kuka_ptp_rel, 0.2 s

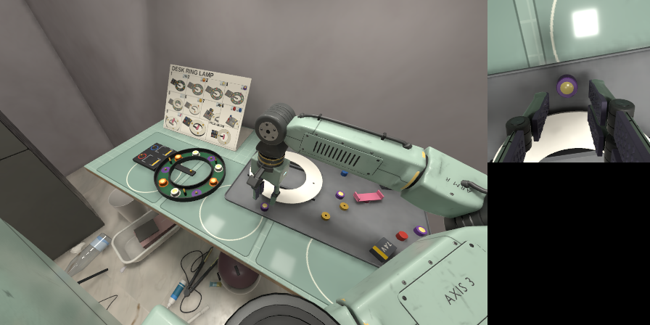R joints 43 102 -77 128 108 -92 96, 559 143 70, 0 0 -100, 16 99 0, 38. Torso joints 586. Base. Head 28 43. Camera 229 39 520, 64 35 -68, 47 -88 0

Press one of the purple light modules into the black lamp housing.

PTP_REL {A1 0.16, A2 -1.65, A3 -2.86, A4 1.51, A5 -3.04, A6 1.50, A7 0.62}
